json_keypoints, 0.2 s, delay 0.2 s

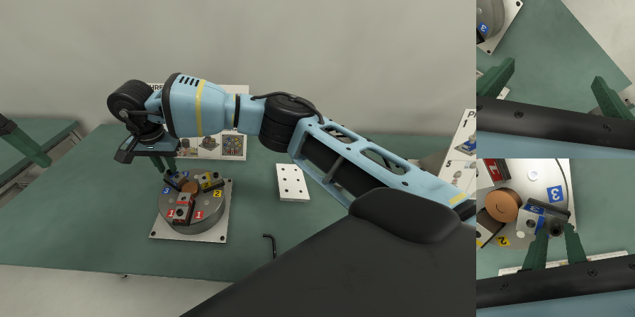R 558 20 145, 1 0 -100, 46 89 0, 25. L 514 252 303, -1 0 -100, 0 100 0, 110. Base. Head -26 46. Camera 188 -35 506, 63 -30 -72, -44 -90 0
{"right": {"points": [557.6, 20.0, 265.3, 548.2, -0.1, 145.3, 568.7, 39.4, 145.3]}, "left": {"points": [514.8, 252.2, 423.3, 513.9, 317.1, 303.3, 514.0, 187.1, 303.4]}, "base": [0.0, 0.0, 0.000], "head": [-0.452, 0.801]}

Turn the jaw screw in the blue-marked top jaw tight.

{"right": {"points": [557.4, 20.3, 259.8, 568.9, 0.2, 140.0, 547.9, 39.4, 139.6]}, "left": {"points": [514.9, 252.4, 423.3, 514.0, 317.3, 303.2, 514.0, 187.3, 303.4]}, "base": [0.0, 0.1, 0.000], "head": [-0.450, 0.800]}
